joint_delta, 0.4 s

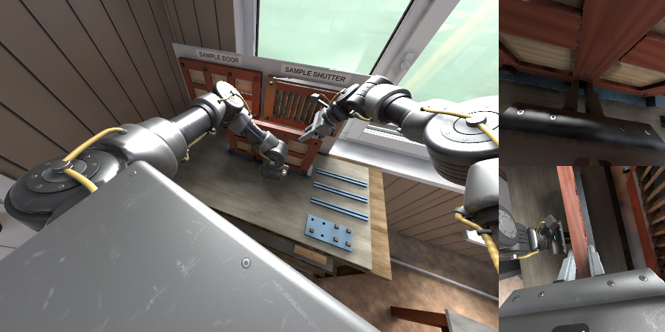R joints 98 -16 -134 42 -21 51 -100, 629 137 238, -11 49 -87, 97 22 0, 22. L joints 78 18 -125 95 -50 -59 -3, 588 198 43, 69 16 -71, 23 -97 0, 13. Torso joints 762. Base. Head 34 54. Camera 107 40 708, 48 33 -81, 56 -83 0

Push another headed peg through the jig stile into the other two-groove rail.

R489493493484501509500478 L499499498497503496498515 B500500500 E500500
